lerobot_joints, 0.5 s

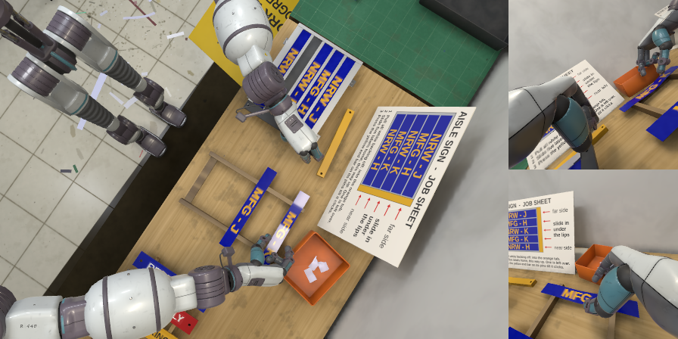R joints 78 42 -96 81 78 -18 52, 803 -103 70, -3 61 -79, 100 5 0, 27, tips 21 25 153, 22 91 155, 9 54 93. L joints 27 36 -34 106 5 -37 38, 738 153 87, 53 -14 -84, -81 23 -55, 0, tips 30 -54 100, 26 -59 153, 8 -54 93. Torso joints 564. Base. Camera 670 -19 1041, -4 6 -100, 83 55 0
{"right_j1.pos": 78.4, "right_j2.pos": 42.1, "right_j3.pos": -96.1, "right_j4.pos": 80.6, "right_j5.pos": 78.4, "right_j6.pos": -18.1, "right_j7.pos": 51.7, "right_grip.pos": 23, "right_thumb_x.pos": 21.1, "right_thumb_y.pos": 25.3, "right_thumb_z.pos": 153.1, "right_index_x.pos": 22.2, "right_index_y.pos": 90.9, "right_index_z.pos": 155.0, "right_middle_x.pos": 8.6, "right_middle_y.pos": 54.4, "right_middle_z.pos": 93.2, "left_j1.pos": 27.4, "left_j2.pos": 36.1, "left_j3.pos": -34.2, "left_j4.pos": 105.6, "left_j5.pos": 4.9, "left_j6.pos": -36.8, "left_j7.pos": 37.7, "left_grip.pos": 0, "left_thumb_x.pos": 29.7, "left_thumb_y.pos": -53.8, "left_thumb_z.pos": 100.1, "left_index_x.pos": 26.0, "left_index_y.pos": -58.7, "left_index_z.pos": 153.3, "left_middle_x.pos": 8.2, "left_middle_y.pos": -54.4, "left_middle_z.pos": 93.2, "t1.pos": 564.2, "forward.pos": 0.0, "left.pos": 0.0, "turn_left.pos": 0.0}

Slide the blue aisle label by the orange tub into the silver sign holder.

{"right_j1.pos": 78.2, "right_j2.pos": 41.9, "right_j3.pos": -95.9, "right_j4.pos": 80.7, "right_j5.pos": 77.3, "right_j6.pos": -17.8, "right_j7.pos": 52.6, "right_grip.pos": 23, "right_thumb_x.pos": 21.2, "right_thumb_y.pos": 24.9, "right_thumb_z.pos": 153.2, "right_index_x.pos": 22.1, "right_index_y.pos": 91.0, "right_index_z.pos": 155.0, "right_middle_x.pos": 8.6, "right_middle_y.pos": 55.1, "right_middle_z.pos": 92.7, "left_j1.pos": 42.9, "left_j2.pos": 34.5, "left_j3.pos": -48.7, "left_j4.pos": 91.8, "left_j5.pos": 28.1, "left_j6.pos": -27.7, "left_j7.pos": 21.9, "left_grip.pos": 0, "left_thumb_x.pos": 29.7, "left_thumb_y.pos": -54.9, "left_thumb_z.pos": 99.7, "left_index_x.pos": 25.5, "left_index_y.pos": -59.9, "left_index_z.pos": 153.7, "left_middle_x.pos": 8.2, "left_middle_y.pos": -54.4, "left_middle_z.pos": 93.2, "t1.pos": 563.4, "forward.pos": 0.0, "left.pos": 0.1, "turn_left.pos": 0.0}
